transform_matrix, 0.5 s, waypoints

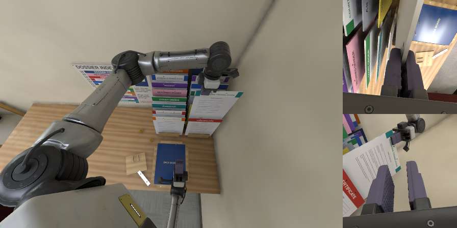R 272 45 303, 55 45 71, -55 -45 71, 20. L 568 154 528, -3 -2 -100, -77 -63 3, 4. Base. Head 42 62. Camera 208 43 950, 35 31 -88, 67 -74 0
right matrix: -0.635 -0.547 0.546 0.272 0.773 -0.448 0.449 0.045 -0.001 0.707 0.707 0.303; gripper: 0.020
left matrix: 0.634 -0.773 -0.030 0.568 -0.773 -0.634 -0.018 0.154 -0.005 0.034 -0.999 0.528; gripper: 0.004
base: 0.000 0.000 0.000
head: 0.732 1.081

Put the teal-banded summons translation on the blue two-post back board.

right matrix: -0.635 -0.547 0.546 0.272 0.773 -0.449 0.449 0.045 -0.001 0.707 0.707 0.303
left matrix: 0.632 -0.762 -0.142 0.530 -0.775 -0.622 -0.111 0.169 -0.004 0.180 -0.984 0.579; gripper: 0.000
